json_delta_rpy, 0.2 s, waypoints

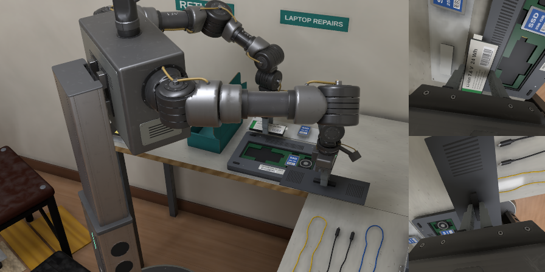R 515 -305 111, 0 0 -100, -77 -64 0, 13. L 552 83 68, 1 0 -100, -76 -65 -1, 53. Camera -326 -1263 1219, 33 73 -60, 89 -45 -5

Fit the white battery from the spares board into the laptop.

{"right": {"position": {"x": 0.1, "y": 0.0, "z": 0.1}, "grip": 0.00}, "left": {"position": {"x": -36.1, "y": -42.0, "z": 1.0}, "rotation": {"roll": 0.0, "pitch": 0.3, "yaw": -0.5}, "grip": 0.39}}
